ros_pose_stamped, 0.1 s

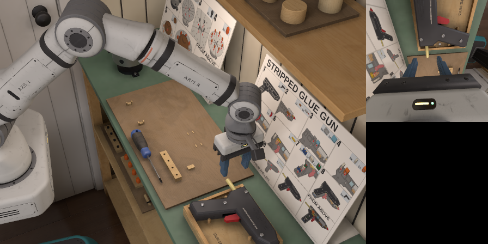R 628 -216 123, -1 4 -100, -98 -18 0, 50. Base. Camera 290 -936 1035, 20 69 -69, 96 -27 0
pose: {position: {x: 0.6283, y: -0.2165, z: 0.1226}, orientation: {x: -0.768, y: 0.640, z: 0.017, w: 0.012}}
gripper: {position: 0.0503}
base: {forward: 0.0000, left: 0.0000, turn_left: 0.000}

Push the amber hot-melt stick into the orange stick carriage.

finished: true
